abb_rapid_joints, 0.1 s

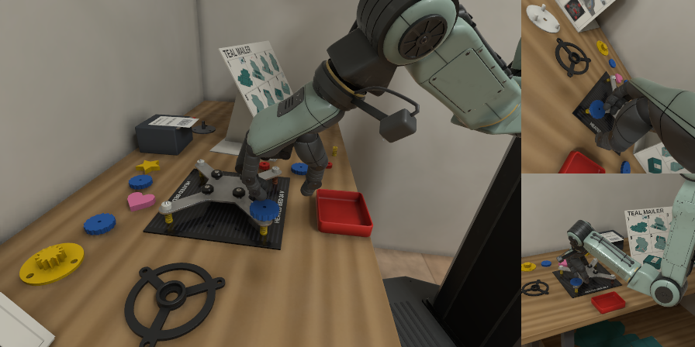R joints -16 0 116 -31 -94 19, 508 17 92, -17 -27 -95, 95 -31 -8, 52, tips 20 21 148, 31 91 151, 9 92 150, -13 48 79. Torso joints 664. Camera 611 375 317, -16 -86 -48, -99 17 2
MoveAbsJ [-16.0,-0.2,116.0,-30.6,-94.4,18.8], vmax, fine, tool0;
g_MoveTo 51.8;
Set_thumb [19.8,20.6,148.2];
Set_index [30.8,91.5,150.5];
Set_middle [8.6,91.5,150.0];
Set_ring [-13.5,48.0,79.3];
Set_torso [663.9];

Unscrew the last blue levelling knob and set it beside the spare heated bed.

MoveAbsJ [-17.7,2.4,112.1,-36.3,-98.8,38.3], vmax, fine, tool0;
g_MoveTo 51.9;
Set_thumb [19.8,20.9,148.6];
Set_index [30.7,91.4,150.7];
Set_middle [8.6,91.6,150.0];
Set_ring [-13.5,48.0,78.9];
